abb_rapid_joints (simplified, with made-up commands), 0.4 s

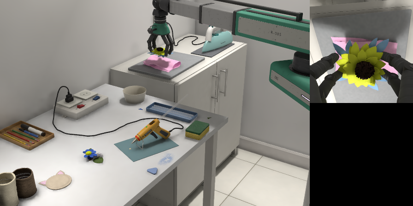R joints 66 174 186 0 -90 -13, 396 -765 900, 0 0 -100, 61 -79 0, 73, tips 18 -49 147, 18 41 147, -18 43 147, -18 -44 147. Torso joints 816. Camera 931 1190 1555, -22 -88 -42, -97 26 -2
MoveAbsJ [65.7,173.6,186.0,0.2,-89.9,-13.1], v10, fine, tool0;
g_MoveTo 73.2;
Set_thumb [18.4,-48.5,146.7];
Set_index [18.4,40.6,146.9];
Set_middle [-18.4,43.2,146.9];
Set_ring [-18.4,-44.1,146.9];
Set_torso [816.3];

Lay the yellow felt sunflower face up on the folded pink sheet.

MoveAbsJ [67.4,180.3,192.6,0.0,-90.0,-10.5], v80, fine, tool0;
g_MoveTo 71.5;
Set_thumb [18.4,-49.2,146.8];
Set_index [18.4,38.7,146.9];
Set_middle [-18.4,40.7,146.9];
Set_ring [-18.4,-40.5,146.9];
